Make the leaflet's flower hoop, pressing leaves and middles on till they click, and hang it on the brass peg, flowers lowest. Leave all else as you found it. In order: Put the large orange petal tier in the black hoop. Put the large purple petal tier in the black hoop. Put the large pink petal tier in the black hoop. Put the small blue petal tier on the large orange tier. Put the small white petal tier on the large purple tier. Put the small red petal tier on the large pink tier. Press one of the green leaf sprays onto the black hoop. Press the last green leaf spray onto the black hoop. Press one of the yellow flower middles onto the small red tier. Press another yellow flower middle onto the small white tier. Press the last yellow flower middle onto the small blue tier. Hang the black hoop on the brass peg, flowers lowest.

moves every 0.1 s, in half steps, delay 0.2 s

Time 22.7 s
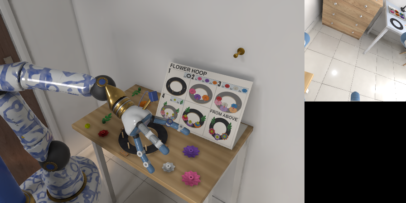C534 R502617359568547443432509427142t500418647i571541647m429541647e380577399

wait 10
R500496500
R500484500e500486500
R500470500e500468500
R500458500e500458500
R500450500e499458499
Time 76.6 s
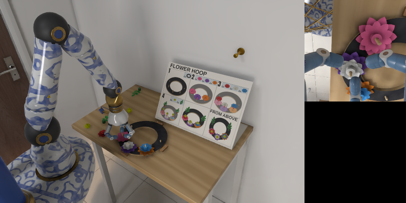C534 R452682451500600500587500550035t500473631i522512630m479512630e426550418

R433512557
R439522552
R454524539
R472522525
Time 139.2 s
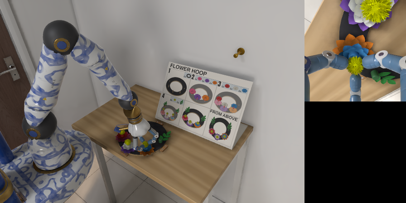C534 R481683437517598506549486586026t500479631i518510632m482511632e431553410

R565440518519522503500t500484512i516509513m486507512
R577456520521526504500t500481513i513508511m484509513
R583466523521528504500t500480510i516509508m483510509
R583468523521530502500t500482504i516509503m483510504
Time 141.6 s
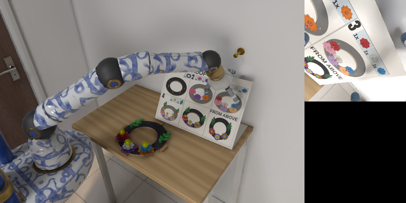C534 R569637463541576550591468474142t500418647i571541647m429541646e465584410

R500500500
R502502501
R507514508
R511526513
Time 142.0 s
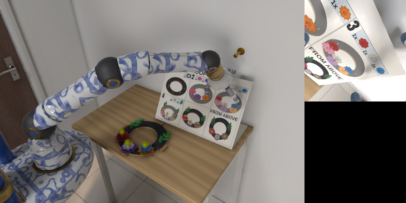C534 R569637463542576550591468473142t500418647i571541647m429541646e465584410

R507528508
R500520500
R493514496
R491508495
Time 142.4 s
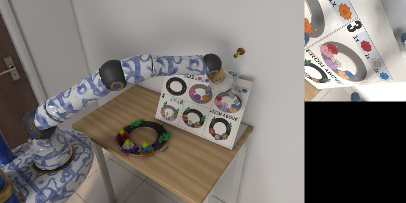C534 R571641464542576550591468473142t500418647i571541647m429541646e467587411

R486504493
R478500491500498500500
R471500491i497497502
R471498491i496496502
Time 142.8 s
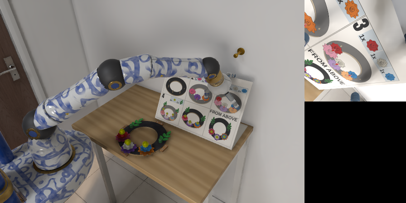C534 R568643463542575550591467473142t500418647i573543645m429541646e464583408

R480486494
R493476496i495495502
R498482499i496496502
Ri499500500
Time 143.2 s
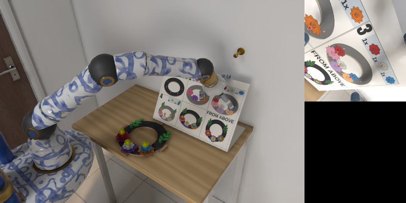C534 R563641462542575551591467474142t500417646i571541646m429541646e461578406

Ri501501499
Ri502502499
R497500501498500499500t500503500i499499499m504498500
R482508500492492498500t500509500i493496500m509495501e493492492
R460518499488484498500t500512500i489494500m511494500
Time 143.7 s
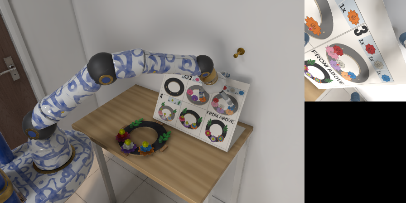C534 R563640462542575551591467474142t500418647i570540647m429541646e461578407

R435528500481474497500t500511500i499500500m511494500
R419538500472466497500t500508500m510494500
R406546503467460499500t500506500m510494500
R407544501468460497500t500505500m510494500
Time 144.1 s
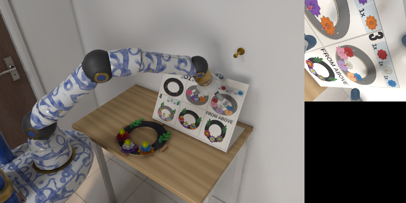C534 R556643461539578548592463486134t500429647i571546643m440535647e457574404

R403542499468460497500t500505500m504498500
R403542499468460497500t500504500m504498500
R405542500470460498500t500504500
R407542501470460500500t500505500
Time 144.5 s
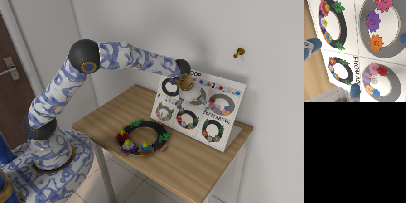C534 R535653461529588539589461522117t500437647i568540646m451528647e450566405

R407542501473458504500t500506500
R405542500475458505500t500499500i497498501m501499500
R405542500477456506500t500502500i486491503m512493499
R405542500477456506500t500495500i497498501m501499500
